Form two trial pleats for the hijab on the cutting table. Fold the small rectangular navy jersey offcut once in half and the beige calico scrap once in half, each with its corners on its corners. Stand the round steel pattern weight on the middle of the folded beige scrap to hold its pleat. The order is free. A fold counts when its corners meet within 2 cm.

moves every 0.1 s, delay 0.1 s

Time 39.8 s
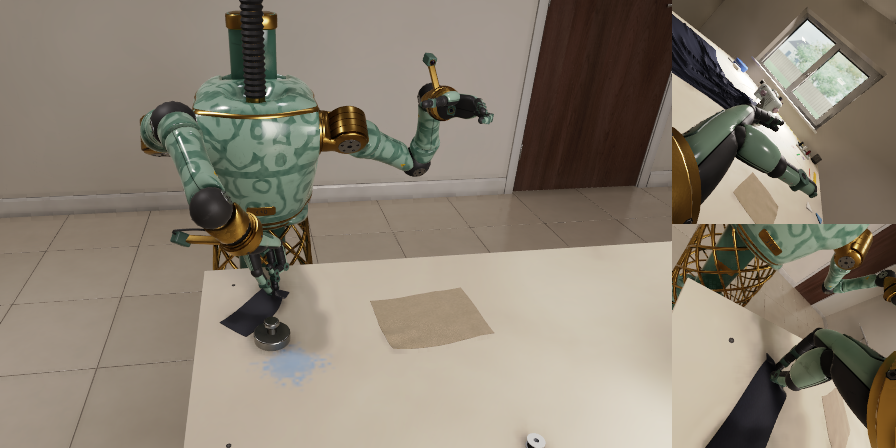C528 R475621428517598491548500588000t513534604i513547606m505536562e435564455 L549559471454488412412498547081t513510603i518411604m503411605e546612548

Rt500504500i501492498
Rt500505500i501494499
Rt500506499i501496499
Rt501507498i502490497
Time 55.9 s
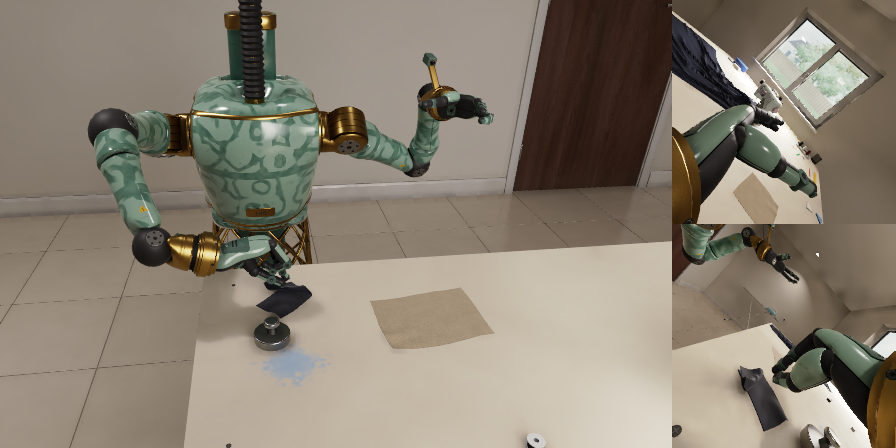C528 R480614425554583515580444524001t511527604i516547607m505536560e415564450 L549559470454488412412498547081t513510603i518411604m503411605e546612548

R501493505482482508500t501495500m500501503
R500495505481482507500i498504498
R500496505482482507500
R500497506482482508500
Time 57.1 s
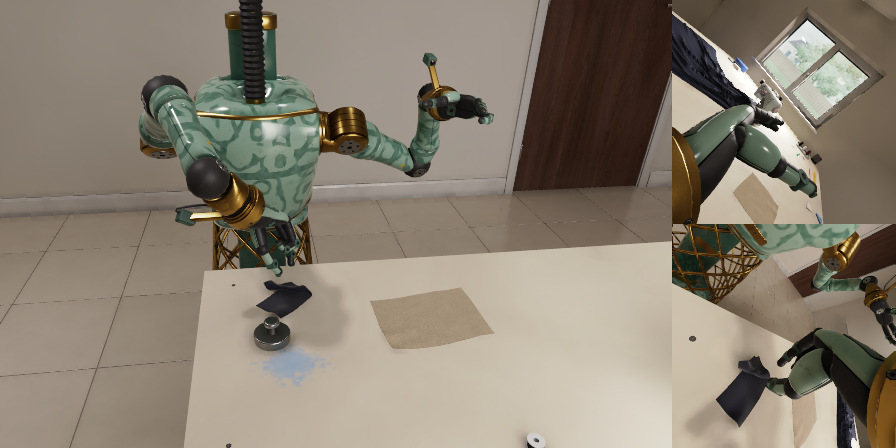C528 R480611429529594482552500586011t513522604i513556606m505537563e432554459 L549559470454488412412498547081t513510603i518411604m503411605e546612548

hold
R496505501504499499500
R494511501507499498500
R494515500507500498500
R495517501506500498500
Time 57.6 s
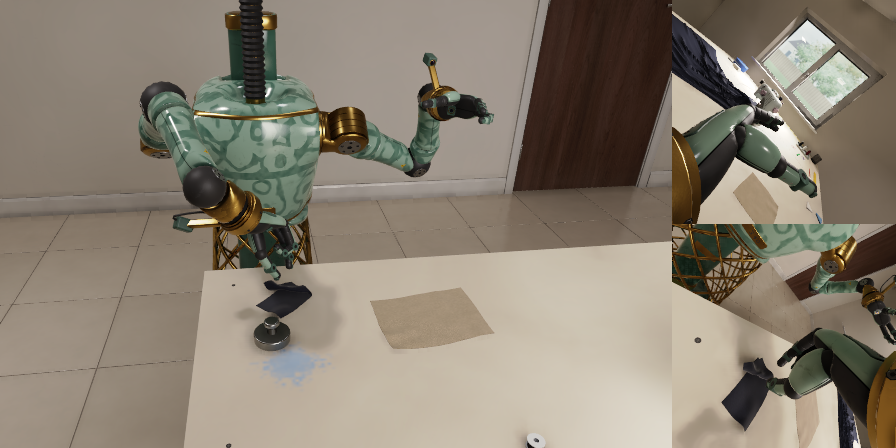C528 R479614429531594489551493586011t513522604i513556606m505537563e431559456 L549559470454488412412498547081t513510603i518411604m503411605e546612548

R496514501504500499500
R497510501
R499507501
R499504502
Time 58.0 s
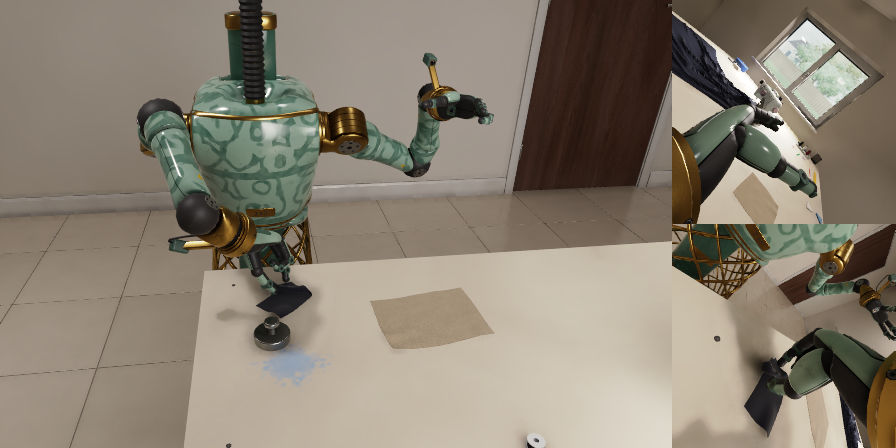C528 R478620429532594494551488585011t513522604i513556606m505537563e431563454 L549559470454488412412498547081t513510603i518411604m503411605e546612548

hold
hold
R499500501t500503501i500495500
R499500501501500499500t500504501i500494500
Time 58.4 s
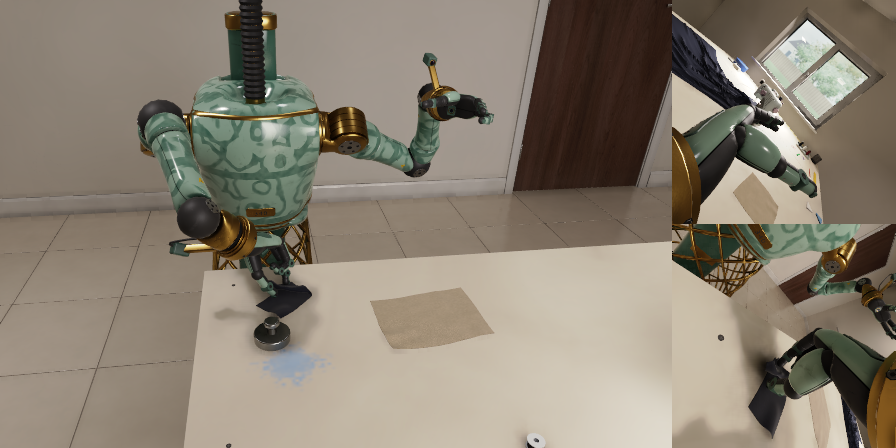C528 R478620429532594494551488585011t513523604i513556606m505537563e431562454 L549559470454488412412498547081t513510603i518411604m503411605e546612548

Rt500505500i500494500
Rt500506500i500493500
Rt500506500i500493500
Rt500505500i501493499
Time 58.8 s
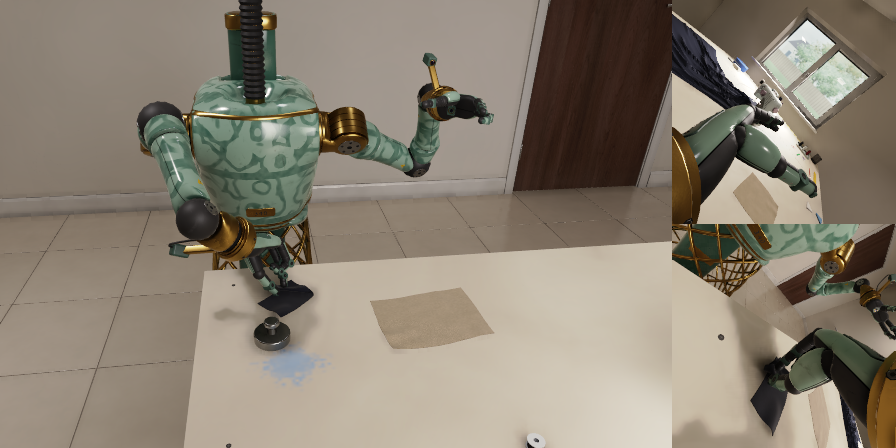C528 R478621429533594495551487585002t513528605i513548606m505537563e430563454 L549559470454488412412498547081t513510603i518411604m503411605e546612548

Rt500506499i501492498
Rt500506499
Rt500506500
Rt500505500i501497499
Rt500506498i501493498m500500499
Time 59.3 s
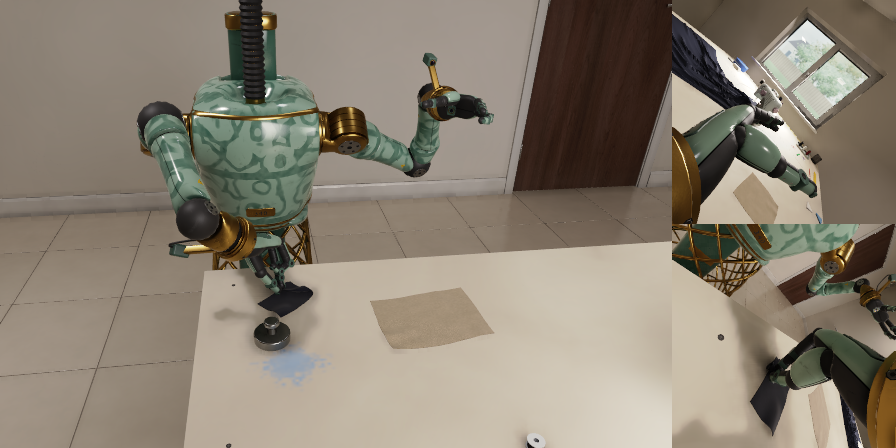C528 R478620429533594495551487585000t513532606i514544606m505537563e431563454 L549559470454488412412498547081t513510603i518411604m503411605e546612548

Rt501511496i502488496m500500497
Rt501514494i502485494
Rt501514495m500500497
Rm500500497
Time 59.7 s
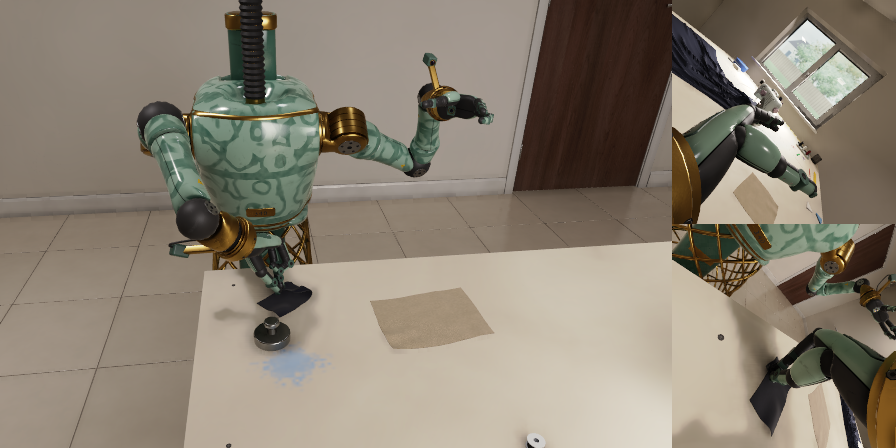C528 R478620429533594495551487585000t513533605i516543606m505537560e431563454 L549559470454488412412498547081t513510603i518411604m503411605e546612548

hold
Ri496494497m500500497
Ri497498499
Ri498497499m500500498
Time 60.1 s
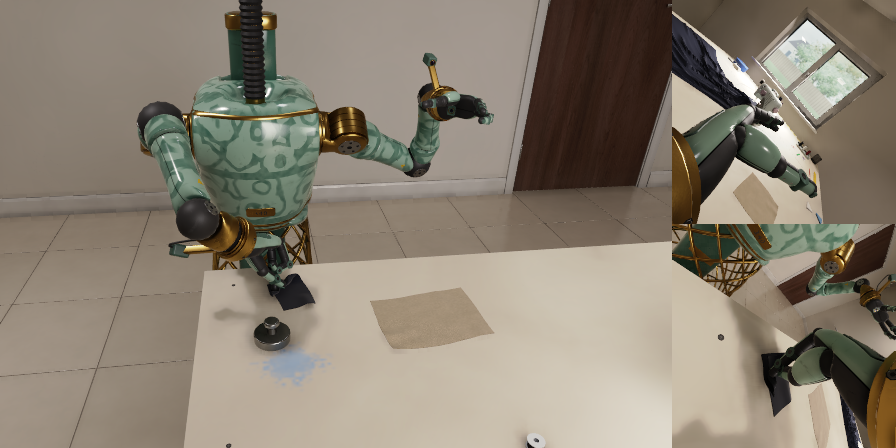C528 R478621429533594495551487585000t510543602i517534602m505537557e430563454 L549559470454488412412498547081t513510603i518411604m503411605e546612548

Rt504504499i500494497m500500498
Rm500500498
Rm500500498
R499497501t506505499m500500498
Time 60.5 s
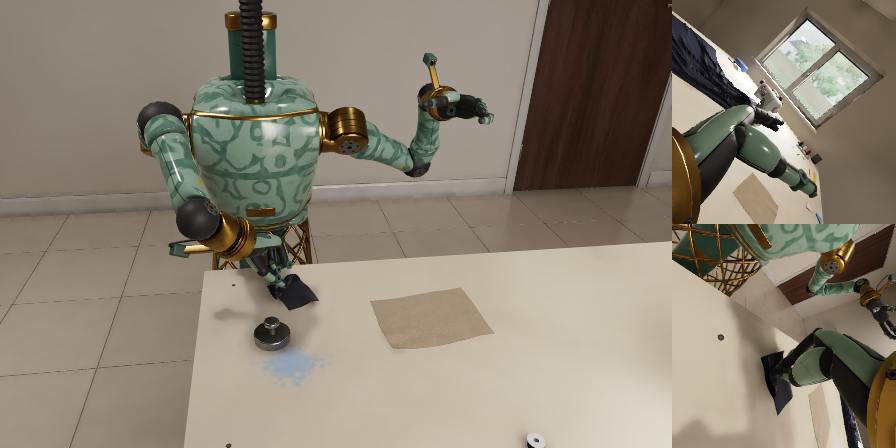C528 R478620429533594495551487585000t507542602i516533602m505537555e431563454 L549559470454488412412498547081t513510603i518411604m503411605e546612548

R499493501
R500489501
R502487500t506506498m500500499
R504488496
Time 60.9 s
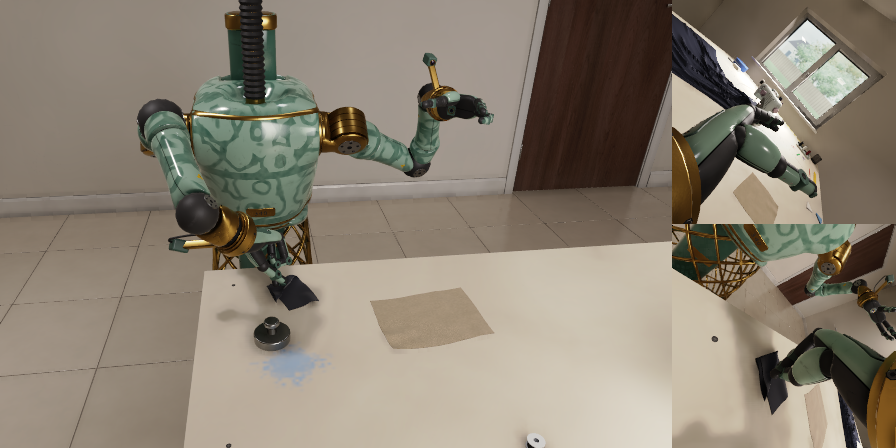C528 R478618429533594495551487585000t508542602i516533602m505538554e431562454 L549559470454488412412498547081t513510603i518411604m503411605e546612548

R505492494
R506499494t505494502i498509503m500499503
R506505494m500499505
R503508496i499509503m500499506
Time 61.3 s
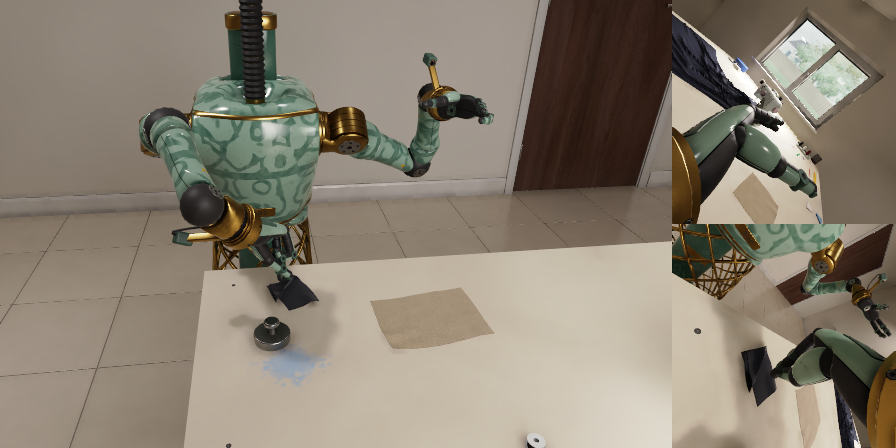C528 R482615425533594495551487585000t507541602i516534602m505537555e434569453 L549559470454488412412498547081t513510603i518411604m503411605e546612548

R501508499t505499501i500504502
R500505500m500500501
Rm500500499
Rt504495502i500507503m500500499
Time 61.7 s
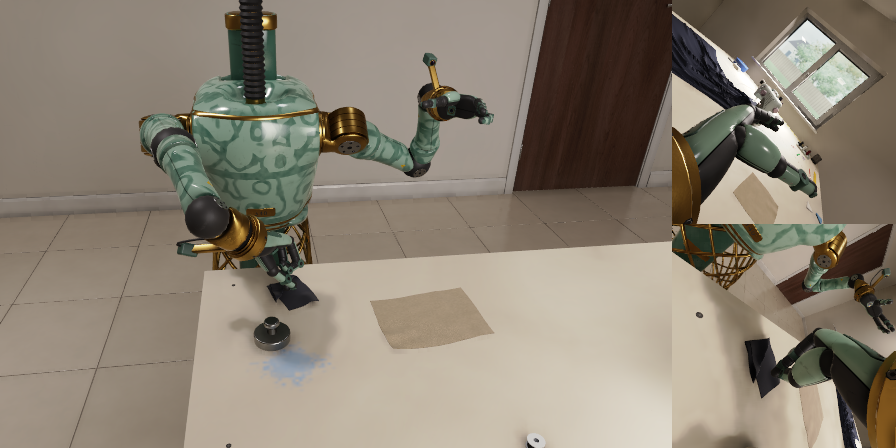C528 R483617424533594495551487585000t507541602i516536603m505537559e435574452 L549559470454488412412498547081t513510603i518411604m503411605e546612548

R498500503m500500501
Rt504495502m500500503
hold
Rt503496501i500505502m500500502
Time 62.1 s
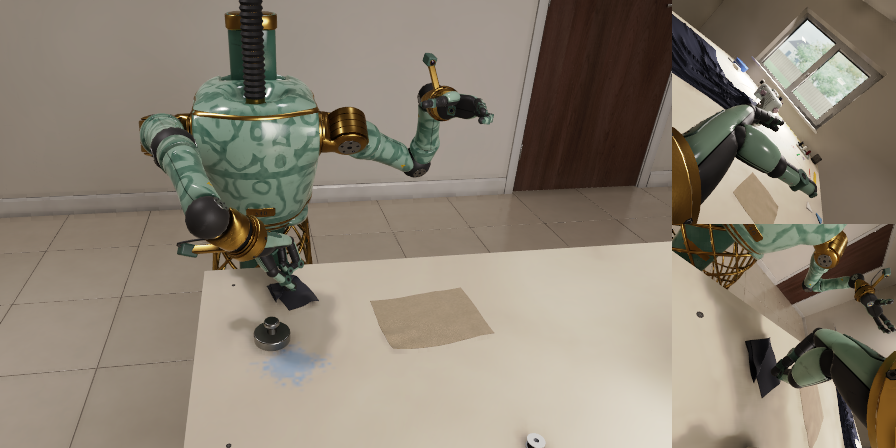C528 R483617424533594495551487585000t507540602i516537604m505537561e435573452 L549559470454488412412498547081t513510603i518411604m503411605e546612548

hold
R498500502i501505502
R497500503t503497501i501504501
Rt503498501i501503501
R498500502t502500500i501502501m500500499
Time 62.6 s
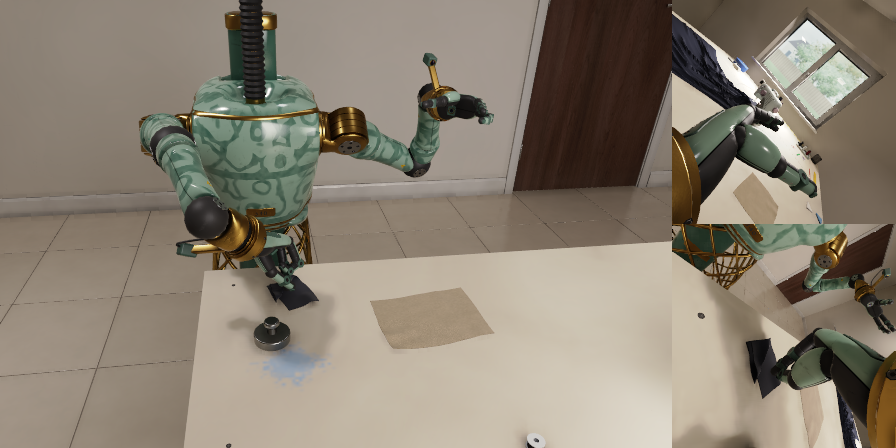C528 R482617424533594495551487585000t508540602i517537603m505537562e434572452 L549559470454488412412498547081t513510603i518411604m503411605e546612548

Rt502500500m500500498
Rm500500497
hold
Rt502498501i500503501 Li499500500m500510501
Li497500500m500536490
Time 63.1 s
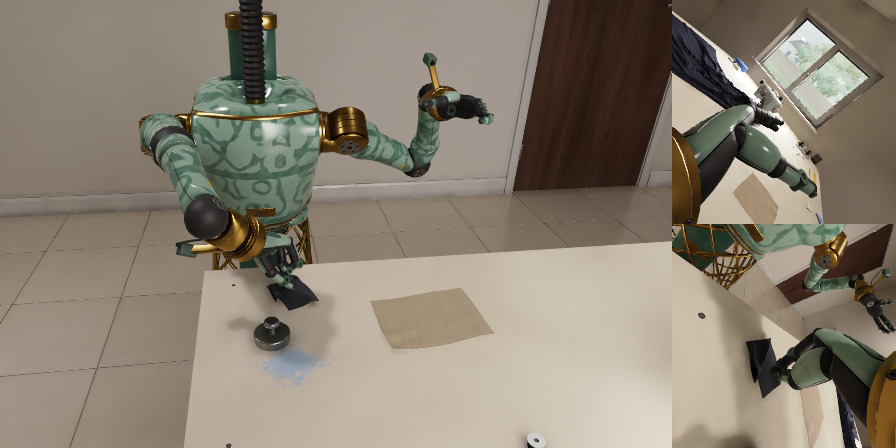C528 R482617424533594495551487585000t508541601i517538604m505537559e435572452 L549559470454488412412498547081t513510603i518411604m503413606e546612548

Rt502497501 Li496500500m501549469
Rm500500501 Li496500500m502537462
Lm501517471
Rt502499501i501503501
